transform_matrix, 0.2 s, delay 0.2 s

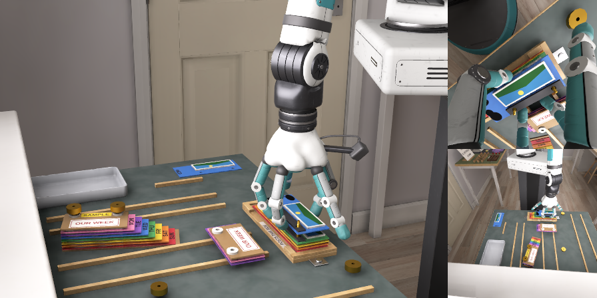R 307 281 810, 0 0 -100, 92 39 0, 59, tips 0 -38 147, 102 -33 139, 22 31 147, -21 30 147, -102 -33 138. Base. Camera 386 1228 1264, 4 -94 -34, -100 -4 0
matrix: -0.387 0.922 -0.004 0.307 0.922 0.387 -0.003 0.281 -0.001 -0.005 -1.000 0.810; gripper: 0.059; thumb: 0.000 -0.038 0.147; index: 0.102 -0.033 0.139; middle: 0.022 0.031 0.147; ring: -0.021 0.030 0.147; little: -0.102 -0.033 0.138
base: 0.000 0.000 0.000

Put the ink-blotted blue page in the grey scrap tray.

matrix: -0.225 0.974 0.002 0.305 0.974 0.225 -0.035 0.290 -0.035 -0.006 -0.999 0.838; gripper: 0.044; thumb: 0.000 -0.033 0.145; index: 0.105 -0.034 0.136; middle: 0.021 0.027 0.146; ring: -0.020 0.025 0.146; little: -0.098 -0.032 0.140
